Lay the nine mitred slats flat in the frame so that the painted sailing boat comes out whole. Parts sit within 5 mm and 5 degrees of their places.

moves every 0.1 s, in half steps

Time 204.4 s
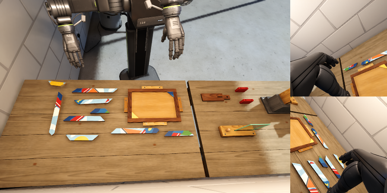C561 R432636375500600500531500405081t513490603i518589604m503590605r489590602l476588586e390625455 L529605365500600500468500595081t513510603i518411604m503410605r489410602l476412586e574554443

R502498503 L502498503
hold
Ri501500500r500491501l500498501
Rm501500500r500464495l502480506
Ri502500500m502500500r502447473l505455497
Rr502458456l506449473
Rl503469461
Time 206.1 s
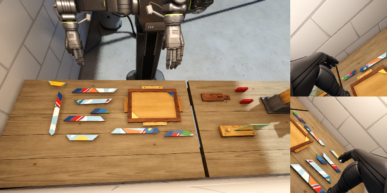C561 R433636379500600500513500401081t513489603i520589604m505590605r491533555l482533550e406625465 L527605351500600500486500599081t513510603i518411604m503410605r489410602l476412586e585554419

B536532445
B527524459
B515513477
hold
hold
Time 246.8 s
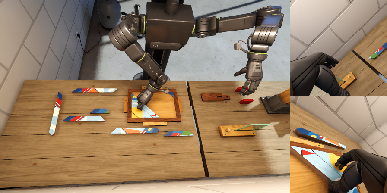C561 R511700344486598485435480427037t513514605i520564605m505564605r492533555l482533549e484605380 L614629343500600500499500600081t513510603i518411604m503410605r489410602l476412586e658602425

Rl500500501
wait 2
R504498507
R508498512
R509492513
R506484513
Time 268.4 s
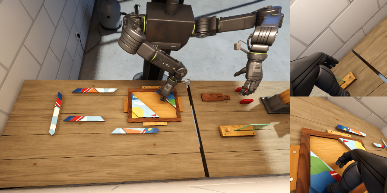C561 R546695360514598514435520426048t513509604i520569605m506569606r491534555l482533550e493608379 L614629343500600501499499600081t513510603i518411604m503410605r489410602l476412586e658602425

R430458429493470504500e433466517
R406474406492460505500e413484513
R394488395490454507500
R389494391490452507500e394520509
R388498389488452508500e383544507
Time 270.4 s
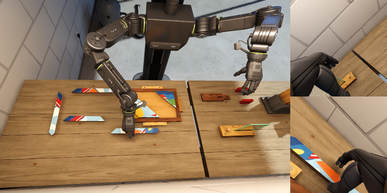C561 R495697308500600500504500400046t513510605i520569605m506569606r491534555l482533550e449626386 L613629343500600500499500600081t513510603i518411604m503410605r489410602l476412586e658602425

hold
R499498503
R499500503t500502500i500497500m500497500
R499516503t500504500i500495500m500494500
R498530501500502500500t500504500i500495500
R498536501t500504500i500495500m500494500
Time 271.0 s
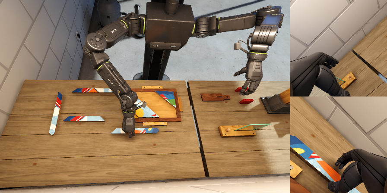C561 R495699308500600500504500400039t513513605i520565606m506564606r491534555l482533550e449627385 L613629343500600500499500600081t513510603i518411604m503410605r489410602l476412586e658602425

R498530501t500504500i500495500m500494500
R499518503t500504500i500494500m500494500e499518498
Rt500504500i500494500m500494500e497518499
Rt500504500i500494500m500494500
Rt500505500i500494500
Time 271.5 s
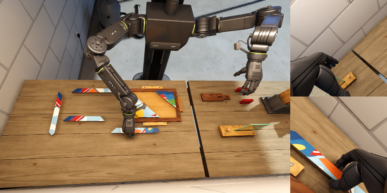C561 R495703308500600500503500400026t513518605i520557606m506556606r491534555l482533550e449630385 L613629343500600500499500600081t513510603i518411604m503410605r489410602l476412586e658602425

Rt500503500i500498500m500498499
R501496502t500509498i499496498m499495497r500500499l500500499
R502478503500498500500t501515497i499494498m499493497r500500497l500500498
R504454507500492500500t501516496i499493498m499492497l501500498
R515440519499468498500t501517496i499492498m500491497l501500498
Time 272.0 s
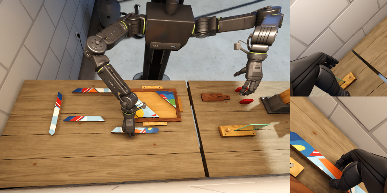C561 R495701308500600500504500400024t513519605i520555605m505555605r491534553l482533549e449629385 L613629343500600501499499600081t513510603i518411604m503410605r489410602l476412586e658602425

R526436533501442497500r500500498l501501498
R538452547501420497500r500500498
R544466553501408497500
R546482556501402497500r500500498l500500498
R547492555501400497500
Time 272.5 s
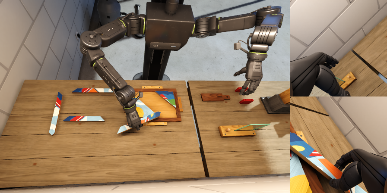C561 R502692316500600501550501413024t513519605i520555605m506555605r492534551l482534546e443628390 L613629343500600500499500600081t513510603i518411604m503410605r489410602l476412586e658602425

R549496557502400496500e494540499
R549498557502398496500r500501498l500500498e507546488
R550498558504398495500e515542486
R551498557504398495500e529542474
R551498557504398495500e538536473
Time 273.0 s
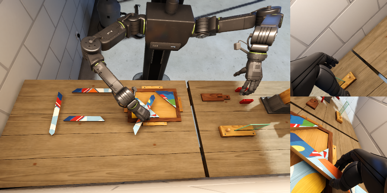C561 R511692326500600503593501462024t513519605i520555605m506555605r492535548l482534544e443635389 L613629343500600501499499600081t513510603i518411604m503410605r489410602l476412586e658602425

R551498557503398498500r500501499l500501499e548528467
R547500555503404498500e554520463
R543498551503412498500e555510464
R534498542504428500500
R530498535503440501500
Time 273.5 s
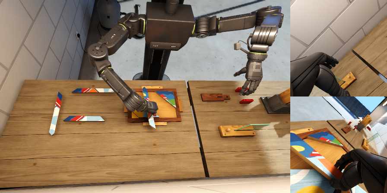C561 R520692336499600505597500523024t513519605i520555605m506555605r492536547l482535543e452639382 L614629343500600501499499600081t513510603i518411604m503410605r489410602l476412586e658602425

R530500535503438501500e552498474
R534502542503430501500e564480470 Le499498498
R539506546503422501500e578464469
R539508546501422502500e585454469
R530516535501438502500e573466477
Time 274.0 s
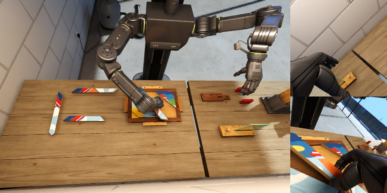C561 R527693343496600505576500564024t513519605i520555605m506555605r492536547l482535543e464635377 L613629343500600500499500600081t513510603i518411604m503410605r489410602l476412586e658602425

R518520524501460502500e551480486
R506518513e528500492
Re512502497
hold
hold
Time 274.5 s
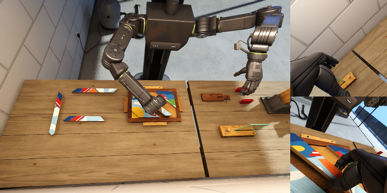C561 R529696346494600505564500577024t513519605i520555605m506555605r492536547l482535543e470633375 L614629343500600501499499600081t513510603i518411604m503410605r489410602l476412586e658602425

hold
R500514504496500498500
R504530507494500494500
R503536508
R500530504
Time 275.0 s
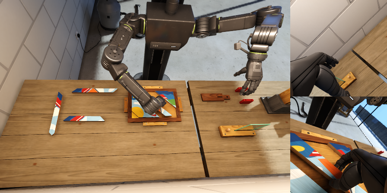C561 R530700347496600502564501577024t513519605i520555605m506555605r492536547l482535543e469634376 L614629343500600500499500600081t513510603i518411604m503410605r489410602l476412586e658602425

R499518503
hold
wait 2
R499498503t501509498i499496499m500496499
R500498504498500501500t500501500i500500501m500499500
R501494502490500507500t500499500i500501500m500501500
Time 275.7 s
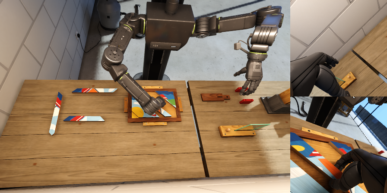C561 R530702347497600502564501577025t513518605i520556606m506555606r492536547l482535543e469636376 L614629343500600500499500600081t513510603i518411604m503410605r489410602l476412586e658602425

R498492497483500514500t500499500i500502500m500502500
R496488493476500518500t500499500i500502500m500502500
R489488490475500521500t500498500i500503500m500503500e508458502
R477490491479502516500t500493499i500509499m500509499r500500501l500499503
R465494494488504510500t500492499i500511499m500511499r500498505
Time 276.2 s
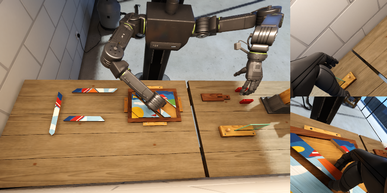C561 R529700345486598489563518576034t513514605i520561606m506561606r492536548l482535543e469629376 L614629343500600500499500600081t513510603i518411604m503410605r489410602l476412586e658602425

R457496497t500495500i500508500l501499505
R454498499498506501500r500499502l500500503
R457498504r500500502l500500502
R462500508500504500500t500501500m499500500l500500501
R468498513l500500501
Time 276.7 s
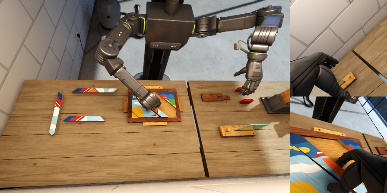C561 R521700344484598487565521573048t513509605i520569606m506570605r492534553l482534548e463628378 L614629343500600500499500600081t513510603i518411604m503410605r489410602l476412586e658602425

R474498515r500500502l500500501
R483498514m500499500
Rr500500502l501499501e497494502
Rl501499501
hold
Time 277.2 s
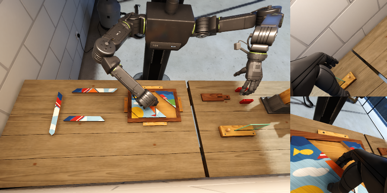C561 R517700346484598487565521573047t513510605i520569606m505569605r492534555l482533550e460627380 L613629343500600501499499600081t513510603i518411604m503410605r489410602l476412586e658602425

hold
hold
R504500507
R508498512
R509492513
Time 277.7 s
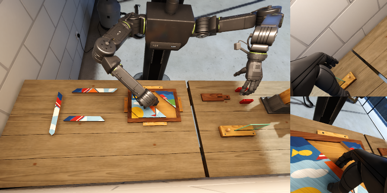C561 R518700347484598487565521573047t513510605i520569606m505569605r492534555l482533550e460627379 L613629343500600500499500600081t513510603i518411604m503410605r489410602l476412586e658602425

R508484512
R500468507500504500500
R488454500500510500500
R459452491501530497500e460480523
R426458481501554494500e434484538
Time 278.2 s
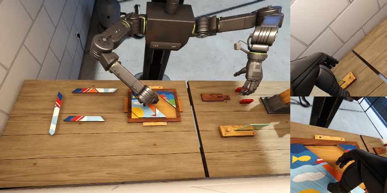C561 R516693347483598488571520567047t513510605i520569606m505569605r492534555l482533550e458624381 L614630343500600501499499600081t513510603i518411604m503410605r489410602l476412586e658602425

R397472474503574493500e415488553
R380484468503588491500e408498560
R371492466502594492500
R368498466502596492500e406522572
R368498466500596493500
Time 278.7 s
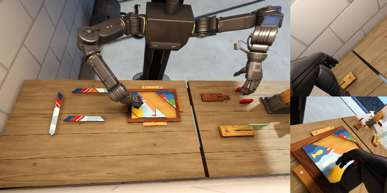C561 R493690341485599500598515516047t513510605i520569606m505569605r492534555l482533550e440623393 L613629343500600500499500600081t513510603i518411604m503410605r489410602l476412586e658602425

R368500466499596491500
R368498466497596492500
R368498466497596492500
R367498467496596493500
R370498468494596494500
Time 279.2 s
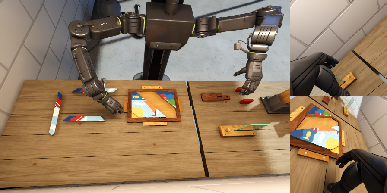C561 R468690334493600506588509454047t513510605i520569606m505569605r492534555l482533550e427628407 L613629343500600500499500600081t513510603i518411604m503410605r489410602l476412586e658602425

R370500468492596495500e461522561
R373498470492594495500e468520554
R387498473493584497500
R405498478493572497500
R427498483493556500500
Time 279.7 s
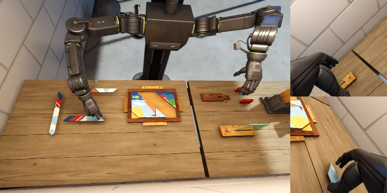C561 R446691329499600505549504413047t513510605i520569606m505569605r492534555l482533550e421631417 L613629343500600501499499600081t513510603i518411604m503410605r489410602l476412586e658602425

R441500486494544502500
R437502484494548502500e494512509
R426506481496556500500e496512505
R420520480494560499500e498512501
R427530483496554500500e501512494
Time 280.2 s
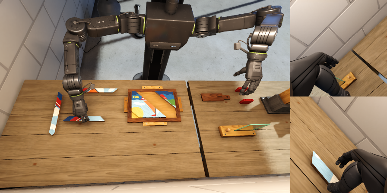C561 R432692325500600501516501401046t513510605i520569606m505569605r492534555l482533550e419633420 L613629343500600500499500600081t513510603i518411604m503410605r489410602l476412586e658602425

R450534489496538500500e502514492
R472530494e502516492
Re501512494
R498510501
hold
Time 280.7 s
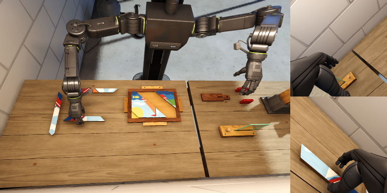C561 R427697324500600500503500400046t513510605i520569606m505569605r492534555l482533550e420635419 L613629343500600500499500600081t513510603i518411604m503410605r489410602l476412586e658602425

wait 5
R504496502
hold
hold
hold
hold
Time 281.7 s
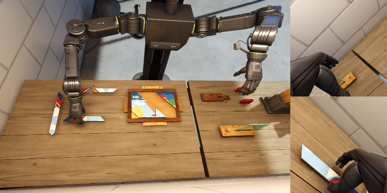C561 R428697324500600500503500400046t513510605i520569606m505569605r492534555l482533550e420635419 L613629343500600500499500600081t513510603i518411604m503410605r489410602l476412586e658602425

R501516502500502500500t500505500i500495500m500495500
R502532503
R502538503t500505500i500495500m500495500
R502530503t500504500i500494500m500495500
R501518502t500504500i500494500m500495500
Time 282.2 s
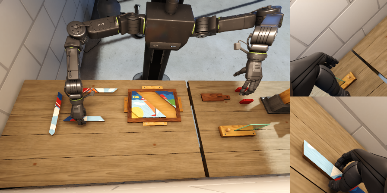C561 R428702324500600500502500400033t513516605i520561606m505562605r492534555l482533550e420636418 L613629343500600500499500600081t513510603i518411604m503410605r489410602l476412586e658602425

Rt500504500i500493500m500495500
Rt500504500i500493500m500495500
Rt500505500i500493499m500495500
Rt500500499i500499499m500495500
R502494503t500504499i499496499m500499500
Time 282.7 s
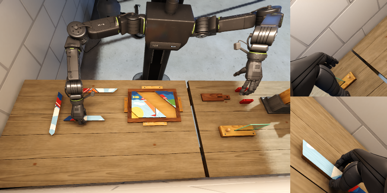C561 R428703324500600500502500400026t513517605i520556605m505556606r492534555l482533550e420637418 L613629343500600500499500600081t513510603i518411604m503410605r489410602l476412586e658602425

R505474504500502500500t501511498i499494499m500498499r500500499l500500499
R512450504t501517496i499491498m500496498r500500497l500500498
R541436512500508500500t502517496m500494497l501500498
R576434522500514500500i498490497m500493497l501500498e496478512
R609452529500522500500r500500498l501500498e500474504
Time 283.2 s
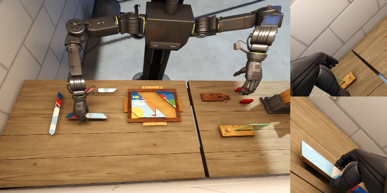C561 R435694325500600500497500400024t512519604i520555606m506556605r492534553l483533547e419635420 L613629343500600501499499600081t513510603i518411604m503410605r489410602l476412586e658602425

R627470535498526501500t502516496r500500498l500500498
R638486537498528501500i499490497r500500498l500500498
R641492538500528500500
R644496538500528500500r500500498l500500498
R644498538499528498500
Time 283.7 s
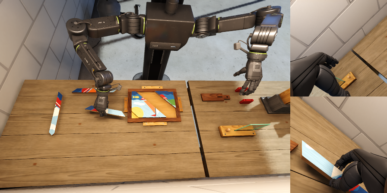C561 R461692332499600500479500402024t512519604i520555606m506556605r492534550l482533545e421631416 L613629343500600501499499600081t513510603i518411604m503410605r489410602l476412586e658602425

R644498538499528498500e549480421
R644498538499528498500r500501498l500501499e557474415
R644498538499526498500e572474406
R642500539502526499500e594456402
R642498539502526499500e614438400
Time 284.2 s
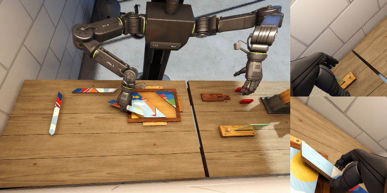C561 R489692339500600500462500407024t512519604i520555606m506556605r492534548l482534543e433627400 L613629343500600500499500600081t513510603i518411604m503410605r489410602l476412586e658602425

R642498539502528499500r499501499l500501500e638422404
R642496539500528500500e659414414
R639498539500528500500e673414429
R631498537500526500500e676422448
R619498533500524500500e666434466
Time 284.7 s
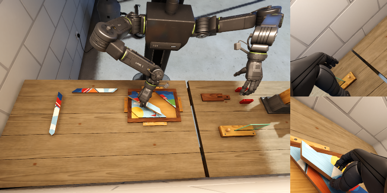C561 R516692346500600500446500416024t512519604i520555606m506556605r491535547l482535543e462611384 L614629343500600501499499600081t513510603i518411604m503410605r489410602l476412586e658602425

R602498529500522500500e647450481
R591500527500518500500e632460494
R591504527500518500500e627476497
R596510526500518500500e627488501
R579518523499516498500e603502500
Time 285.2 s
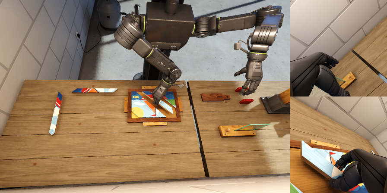C561 R535693351499600500435500424024t512519604i520555606m506556605r491535547l482535543e489603381 L614629343500600500499500600081t513510603i518411604m503410605r489410602l476412586e658602425

R553524516
R525520510
hold
hold
Rt503516496r500501500
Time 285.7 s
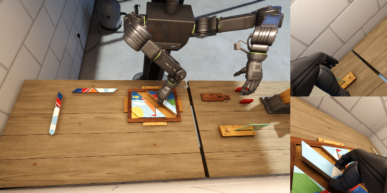C561 R540696352500600500433500426024t512519604i520555606m506556605r491535547l482535543e498605381 L613629343500600501499499600081t513510603i518411604m503410605r489410602l476412586e658602425

hold
hold
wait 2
R496498500
R494498502
hold
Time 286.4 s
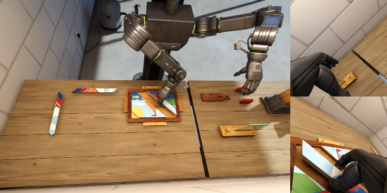C561 R540696352500600500433500426024t513519604i520555606m506556605r491536547l482535543e498605381 L614629343500600500499500600081t513510603i518411604m503410605r489410602l476412586e658602425

hold
hold
hold
R493516500499502498500
R490530499498504497500
R490536499
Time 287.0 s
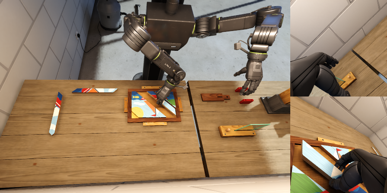C561 R539698352501600499432500426024t513519604i520555606m506556605r491536547l482535543e497606380 L614629343500600500499500600081t513510603i518411604m503410605r489410602l476412586e658602425

R493530500498502497500
R496518500
R498508501
hold
hold
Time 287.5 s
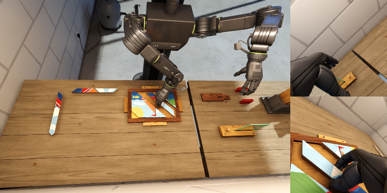C561 R538702351502600498432500427024t513519604i520555606m506556605r491536547l482535543e498608379 L614629343500600500499500600081t513510603i518411604m503410605r489410602l476412586e658602425

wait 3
R499500503
hold
hold
R498500501t501508498i499495499m499497499
R498498501502500499500t500499500i500499500m500499500
R499494503507500493500i500501500m500501500
R500492504516500485500t500499500i500502500m500502500
R503488508522498479500t500499500i500503500m500503500
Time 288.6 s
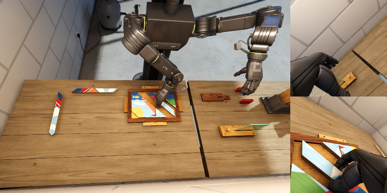C561 R539701352505600502432504427028t513517605i520557606m505557605r491536547l482535543e496608379 L614629343500600500499500600081t513510603i518411604m503410605r489410602l476412586e658602425

R508488512524498478500t500498500i500503500m500503500
R514490517518498484500t500493500i500510499m500508500r500498502l500500501
R520494523t500493500i500511499m500509500r500498503l501498503
R521498525504500495500i500508499m500508500r500499505l500498504e510498501
R521498525m500504500e517496501
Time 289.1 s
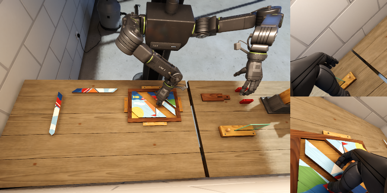C561 R542700355515598512434519428045t513511605i520568605m505567605r491534550l482533546e490609379 L614629343500600501499499600081t513510603i518411604m503410605r489410602l476412586e658602425

R515498519t500499500r500500502e516496502
R509498513r500500502l501500501
Rl501500501
Rr500500502l501500501
Rr500500502l500500501
